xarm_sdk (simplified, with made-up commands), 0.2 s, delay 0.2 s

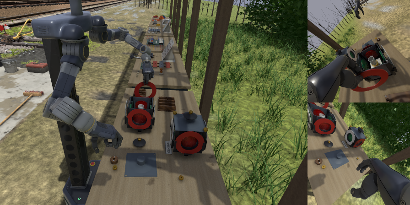R 294 -571 302, 0 0 -100, 87 50 0, 58, tips 15 10 124, 24 83 125, 6 83 125, -10 40 66, -21 39 59. L 409 139 281, 2 -10 -99, -21 97 -10, 0, tips 15 -41 123, 24 -51 125, 6 -52 125, -10 -43 56, -22 -42 51. Base. Camera 468 -1160 841, 1 87 -48, 100 2 5
right.set_servo_cartesian([294.4, -571.4, 302.1, -179.9, 0.1, 119.8])
right.set_gripper_position(511)
right.move_thumb(14.7, 10.3, 124.2)
right.move_index(24.0, 83.0, 125.4)
right.move_middle(6.2, 83.1, 125.1)
right.move_ring(-10.0, 40.4, 65.8)
right.move_little(-21.3, 38.9, 59.3)
left.set_servo_cartesian([409.3, 139.4, 280.7, -174.1, 0.0, -168.0])
left.set_gripper_position(0)
left.move_thumb(15.1, -40.6, 123.1)
left.move_index(23.9, -50.7, 125.4)
left.move_middle(6.5, -51.7, 124.6)
left.move_ring(-10.4, -42.6, 55.6)
left.move_little(-22.1, -42.2, 50.9)
base.move(0.0, 0.0, 0.0)

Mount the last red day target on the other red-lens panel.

right.set_servo_cartesian([294.4, -571.8, 301.5, -179.9, 0.0, 119.8])
right.set_gripper_position(507)
right.move_thumb(14.7, 10.4, 124.3)
right.move_index(24.0, 83.1, 125.4)
right.move_ring(-10.0, 40.2, 65.5)
right.move_little(-21.0, 38.9, 59.5)
left.set_servo_cartesian([388.3, 106.2, 264.1, -173.7, -0.1, -179.4])
left.move_thumb(25.2, -90.9, 84.0)
left.move_index(14.0, -20.0, 104.6)
left.move_middle(2.9, -24.8, 104.6)
left.move_ring(-10.7, -42.9, 55.3)
left.move_little(-21.4, -41.4, 51.6)
base.move(0.0, 0.1, 0.0)
